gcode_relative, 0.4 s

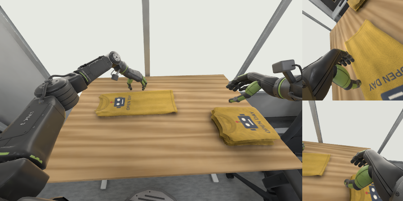R 482 -252 234, 21 45 -87, 98 -15 16, 55, tips 15 12 124, 21 81 125, 4 82 125, -12 82 121, -28 85 110. L 652 176 74, 14 3 -99, -19 98 0, 60, tips 15 -9 124, 21 -84 125, 4 -85 126, -12 -85 121, -27 -87 109. Base. Head 8 45. Camera 103 10 532, 70 10 -71, 14 -99 0

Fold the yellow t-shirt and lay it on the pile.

T1 G91 G1 X9.7 Y42.7 Z4.1 A19.1 B12.7 C-6.0 S54.6
